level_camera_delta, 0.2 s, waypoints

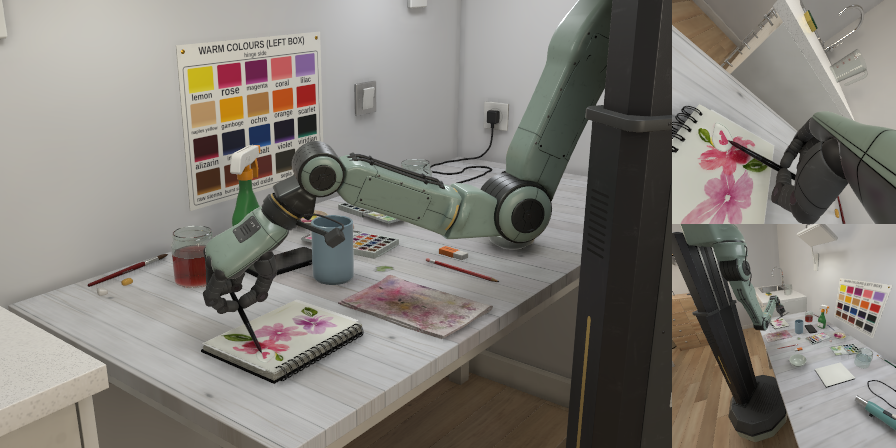R -170 496 1111, -16 94 30, -88 0 -48, 0, tips 22 43 128, 25 64 131, 8 53 82, -14 49 73. Base. Camera 557, -1 31 95, 100 2 0

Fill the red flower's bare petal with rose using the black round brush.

R501499492500500500500t500502500i500497499m500500500r500500500 B500500500
